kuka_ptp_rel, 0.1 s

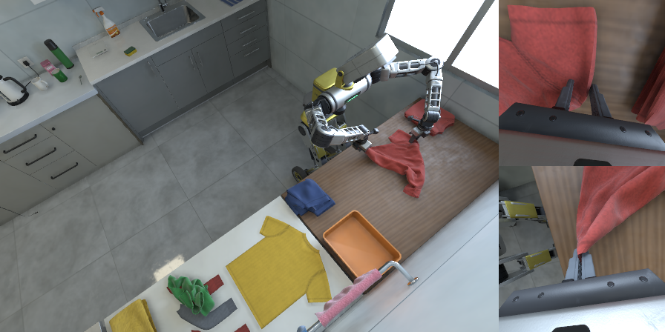R joints 123 35 -127 133 -79 45 -4, 306 -76 91, 0 26 -97, 100 0 0, 3. L joints 103 53 -123 103 93 -66 39, 432 269 14, 0 -1 -100, 14 99 -1, 31. Torso joints 331. Base. Camera 706 -923 1345, -49 18 -86, 55 82 -14

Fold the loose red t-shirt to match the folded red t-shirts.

R: GRIP(5.1)
L: PTP_REL {A1 0.12, A2 0.03, A3 0.06, A4 0.08, A5 0.06, A6 -0.15, A7 0.04}
L: GRIP(22.1)
